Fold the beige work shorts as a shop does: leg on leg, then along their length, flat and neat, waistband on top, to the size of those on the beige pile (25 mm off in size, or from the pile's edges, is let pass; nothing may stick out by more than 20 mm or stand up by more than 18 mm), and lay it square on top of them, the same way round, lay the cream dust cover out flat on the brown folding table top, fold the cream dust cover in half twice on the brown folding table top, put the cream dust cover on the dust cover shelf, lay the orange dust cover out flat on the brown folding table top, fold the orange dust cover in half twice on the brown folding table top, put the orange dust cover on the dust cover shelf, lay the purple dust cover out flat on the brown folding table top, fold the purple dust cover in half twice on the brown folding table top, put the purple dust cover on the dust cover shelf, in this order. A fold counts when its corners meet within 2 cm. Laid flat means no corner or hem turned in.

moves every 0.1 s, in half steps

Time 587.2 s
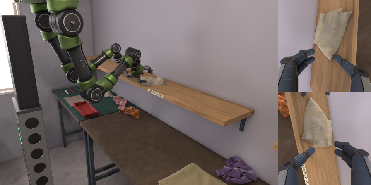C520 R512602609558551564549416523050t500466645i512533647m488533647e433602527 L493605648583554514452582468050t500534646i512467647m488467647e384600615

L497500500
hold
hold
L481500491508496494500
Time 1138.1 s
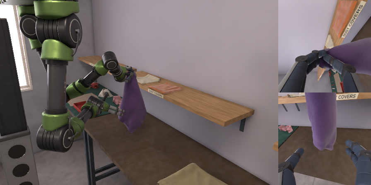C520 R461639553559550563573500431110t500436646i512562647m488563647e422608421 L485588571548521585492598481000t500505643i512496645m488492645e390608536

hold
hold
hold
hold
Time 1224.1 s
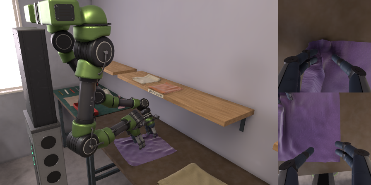C520 R496688535523596514552500415055t500464646i512535647m488535647e438628446 L521708597516598514548505412033t500526646i512476647m488476647e430622572

Lt500487500i500512500m500512500
L494510502t500496499i500502499m500503499
Lt500494497i500505498m500507498
Lt500492497i500506498m500509498
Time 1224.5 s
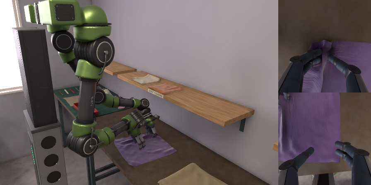C520 R496688535523596514552500415055t500464646i512535647m488535647e438628446 L521708597515598515548506413015t500516645i512485646m488483646e430622572

hold
hold
hold
Lt500499500i500501500m500505499
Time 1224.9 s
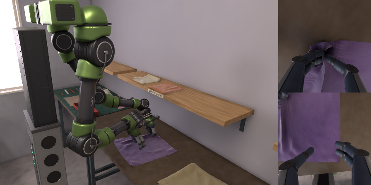C520 R496688535523596514552500415055t500464646i512535647m488535647e438628446 L521708598515598516548507413002t500509643i512491645m488488645e430622572

Lt500499500i500501500m500505499
hold
L496504495t500499500i500501500
L496502495i500501500m500505500
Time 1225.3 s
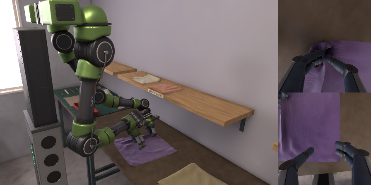C520 R496688535523596514552500415055t500464646i512535647m488535647e438628445 L521708597515598516548507413000t500508643i512492645m488489645e430622572

Lt500499500
Lt500498500i500501500
hold
Lt500499500
Lt500501501i500500501m500502500
Lt500502501i500499501m500501500
Lt500503501i500498501
Lt500498499i500502499m500504499
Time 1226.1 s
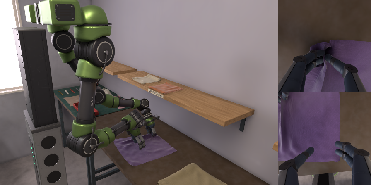C520 R496688535523596514552500415055t500464646i512535647m488535647e438628445 L521708597515598515548507413001t500509644i512491646m488490645e430622572

Lt500493497i500506498m500507498
Lt500490495i500508497m500510497
hold
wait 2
R509500496502498499500 L498498497504500499500
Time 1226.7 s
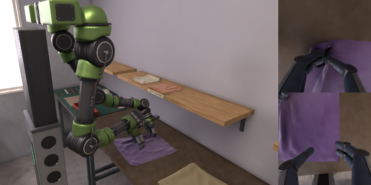C520 R496688535523596514552500415055t500464646i512535647m488535647e438628445 L521708597515598515548507413000t500507643i512493645m488492645e430622572

R527502490502494499500 L498494497512500499500
R544502483503492498500 L496488495519502499500
R554504478502490496500 L498482494523502498500t500492496
R557504476502490496500 L499480496526502498500t500496499i500503499m500505499
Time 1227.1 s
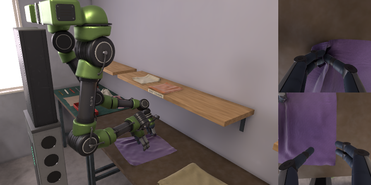C520 R503689533524596516556500417055t500464646i512535647m488535647e438629448 L521706597515596524547515413000t500507643i512493645m488493645e427624569

R555504477502490496500 L499480496526502498500t500499500i500501500m500502500
R554504478502492496500 L499480496530502503500
R550502484502494496500 L496482495533504508500t500498500
R546502489 L498480494538506512500m500503499
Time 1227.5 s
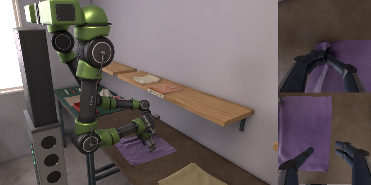C520 R511689530525595519560500420055t500464646i512535647m488535647e439630453 L521703597514591539545529416000t500507644i512493645m488493646e425625566

R544502493500496497500 L498480494541506512500t500497499
R544502493 L498480494542506514500i500502500
R544502493500496497500 L498480494542506514500
R541502492 L500480493542506514500i500503499
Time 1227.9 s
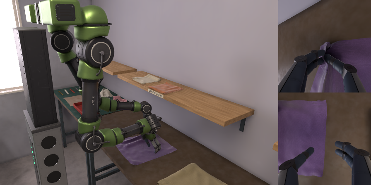C520 R519690529525595520561500421055t500464646i512535647m488535647e442630457 L520700596509581558540551423000t500507644i512493646m488493646e425625562

R541502492503498498500 L500480493542506514500t500497499
R541502492503498498500 L497482492542506514500
R543502494 L497482492541506515500
R534502495500498497500 L498486494534506513500
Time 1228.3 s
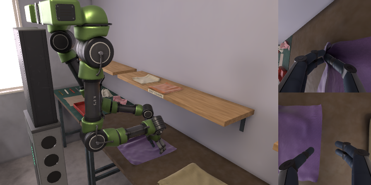C520 R525690528526594521562501422055t500464646i512535647m488535647e446631460 L520697596506566575532569436000t500507644i512494646m488493646e428624559

R520500498 L498490497m500504499
R509500499
hold
hold
Lt500496499
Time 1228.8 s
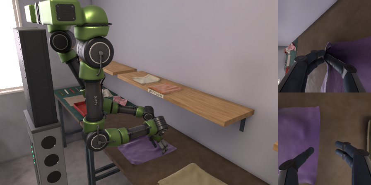C520 R527691528527594521563500422055t500464646i512535647m488535647e448631461 L520696595505561579530574440000t500507644i512494646m488494646e429624558

hold
L500500500498500497500
L500506500491500494500i500503499
L499512498486500491500
L499516498482502489500
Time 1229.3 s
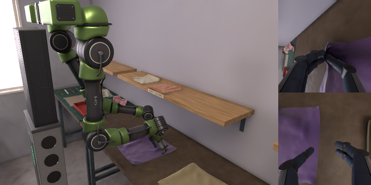C520 R527691528527594521563500422055t500464646i512535647m488535647e448631461 L521697595507564577531572438000t500507644i512493646m488493646e428624558

L499518498479502488500
L499518498478502486500
R501500509501500502500 L499518498475502486500
R510504530505500504500 L500516497471500484500
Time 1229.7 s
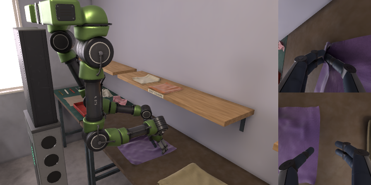C520 R527691528526594521563500422055t500464646i512535647m488535647e448631461 L521701595512572569535562429000t500507644i512493646m488493646e425625559

R519506553509500506500 L503514498466500480500
R523508570512500506500 L504512499463500480500
R525510576513500508500 L504512499462502478500
R526510577515500507500 L504510499462502478500
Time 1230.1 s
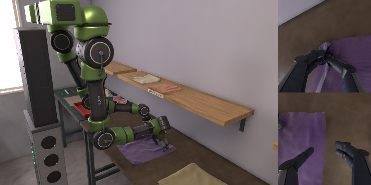C520 R531692537523594526562506422055t500464646i512535647m488535647e455631465 L522703594520582554540543419000t500507644i512493646m488493646e422626562

R525512576515500507500 L503510498462500478500
R524512577515500507500 L505510496462500478500
R524512577515500507500 L506510498462500478500t500496498
R525512576513500508500 L504512499462500478500
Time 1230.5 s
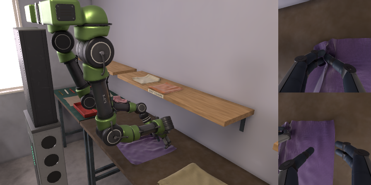C520 R535694550520592533562515423055t500464646i512535647m488535647e464630471 L523705593530588536544521413000t500507644i512493646m488493646e419627564

R523516570512500506500 L504510499466500480500
R517524554
R510530537
R506534525503500500500
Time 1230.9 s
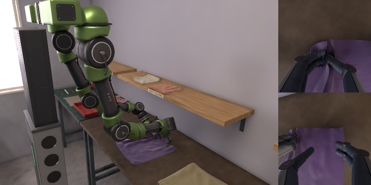C520 R538698559517591538561520424055t500464646i512535647m488535647e471629476 L524707593537590523545505411000t500507644i512493646m488493646e419627566

R504536519
R505538516
R503534515
R503522510
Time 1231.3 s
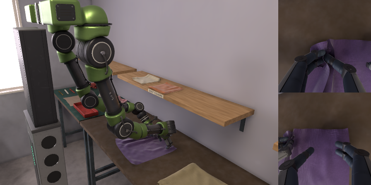C520 R539704562517591538561521424055t500464646i512535647m488535647e475627479 L524707593537590523545504411000t500507644i512493646m488493646e419627566

hold
Lm500504498
R497500500 Li500504499
hold
hold
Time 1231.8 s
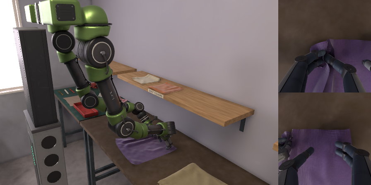C520 R539705563517591538561520424055t500464646i512535647m488535647e476627480 L524707593537590523545504411000t500507644i512494646m488493646e419627566

L500498503495500496500t500497499i500502499m500503499
L498498504491500494500t500505500i500495500m500496500
L497496507487500492500t500515501i500485501m500486501
L497496507487500492500t500519501i500481500m500481500
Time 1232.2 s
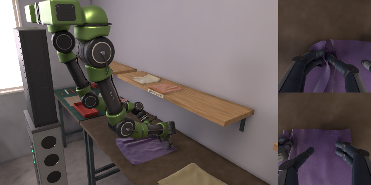C520 R539705563517591538561520424055t500464646i512535647m488536647e476627480 L524707594540590518545499411012t500516645i512486646m488486647e419627567

L497496507485500493500t500515501i500485500
L497496507485500493500m500491500
L497496507485500493500
L496498508487500492500
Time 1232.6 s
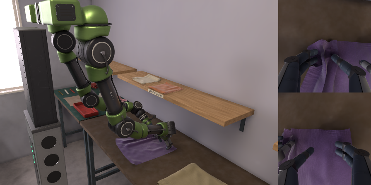C520 R539705563517591538562520424055t500464646i512535647m488536647e476627480 L524706594543590511545490411035t500527646i512475646m488475646e419626568

L494498509m500498500
L491500514
L490500517m500497501
L490500520
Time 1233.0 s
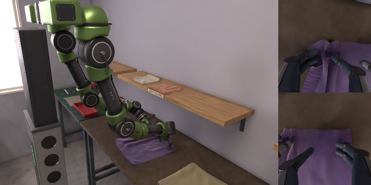C520 R539705563517591538562520424055t500464646i512535647m488535647e476627480 L523706597545589509545486411035t500527646i512474646m488476646e419626570

L491500521
L491500521m500496501
L491500521
L489500523
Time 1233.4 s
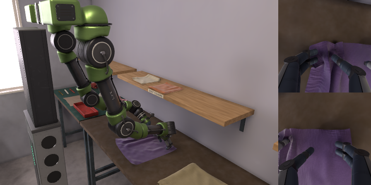C520 R539705563517591538562520424055t500464646i512535647m488535646e476627480 L522706600545589509544486411035t500527646i512474646m488476646e419626571

L489500523m500495502
L491500521
L491500521m500494502
L491500521
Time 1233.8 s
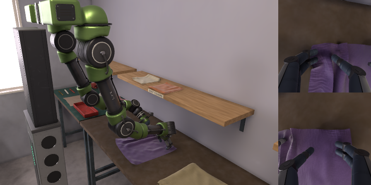C520 R539705563517591538562520424055t500464646i512535647m488535646e476627480 L520706603545589509544487411035t500527646i512474646m488476646e419626572

L491500521
L490498520m500493501
L492484513
L494468505m500493501
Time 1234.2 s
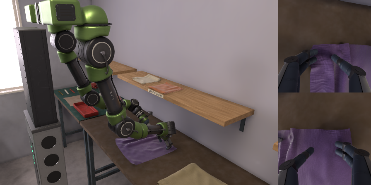C520 R539705563517591538561520424055t500464646i512535647m488535646e476627480 L519705606544589509544487411037t500527646i512474646m488471647e419626573

L494454499m500498500
R497496500 L493450490m500503499
R494478495 L486452463m500504499
R487458489 L477458435
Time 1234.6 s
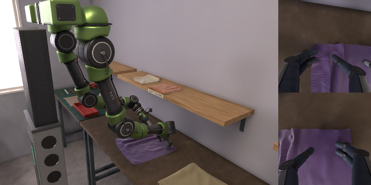C520 R539704563517591538561520424055t500464646i512535647m488536647e475627480 L518698604544589509545487411036t500527646i512474646m488472647e415627570

R482440486 L470462411m500502500
R479436485 L468466405
R485450489 L474476427
hold
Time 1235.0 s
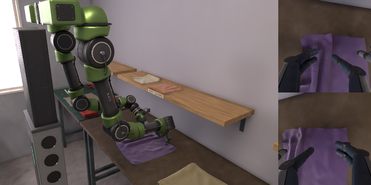C520 R536695561517591538561521424055t500464646i512535647m488536647e470629476 L513693591544589509545487411036t500527646i512474646m488474647e406630563

hold
hold
hold
hold
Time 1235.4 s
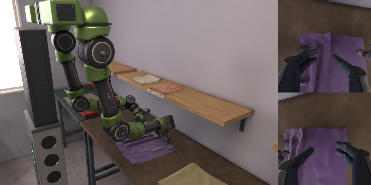C520 R537695561517591538561521424055t500464646i512535647m488536647e470629476 L513693590544589509545487412036t500527646i512474646m488474647e404630562

hold
hold
hold
R497498500
hold
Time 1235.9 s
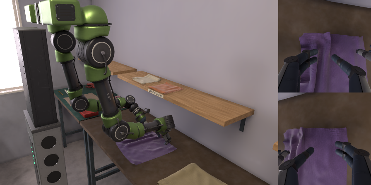C520 R536695561517591538561521424055t500464646i512535647m488536647e470629476 L513693590545589509545487411036t500527646i512474646m488474647e404630562

hold
hold
B496501500
B484503500
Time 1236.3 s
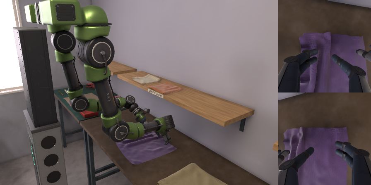C520 R535695561517591538561521424055t500464646i512535647m488536647e469629475 L513693590544589509545487411036t500527646i512474646m488474647e404630562

B469507500
B456510500
L486492495499500498500 B449512500
B448511500
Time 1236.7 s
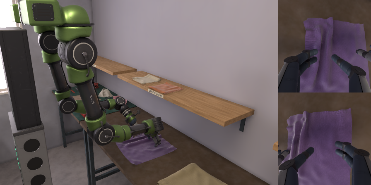C520 R516694553517591538562521424055t500464646i512535647m488536647e452629469 L493693582545589509544486411036t500527646i512474646m488474647e387630555

R500500500 B455510500
B468507500
B485503500
hold
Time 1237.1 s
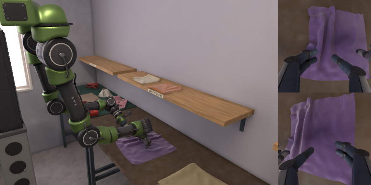C520 R505694549518591538562520424055t500464646i512535647m488536647e439629464 L482692578545589508544486412036t500527646i512474646m488474647e374630550

hold
hold
hold
hold
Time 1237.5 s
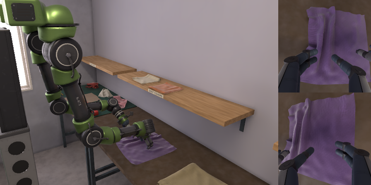C520 R507695549517591538561521424055t500464646i512535647m488536647e440629464 L484693578544589508545486412036t500527646i512474646m488474647e375630551

hold
hold
hold
hold
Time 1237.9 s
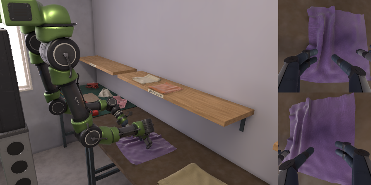C520 R506695549517591538561521424055t500464646i512535647m488536647e440629464 L483693578544589508545486412036t500527646i512474646m488474647e375630550

hold
hold
hold
R494498492499488491500t500507500i500493500m500493500 L491500501509512499500t500493500i500506500m500507500
